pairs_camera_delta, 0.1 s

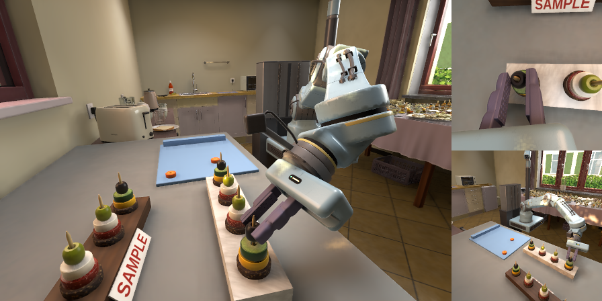R 35 89 273, -71 70 -8, -37 -28 89, 20. Camera 269, -4 -95 -32

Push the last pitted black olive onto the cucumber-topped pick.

position x=+0 y=+9 z=+3 rotation rx=+0.1 ry=+0.0 rz=-0.1 grip=-3
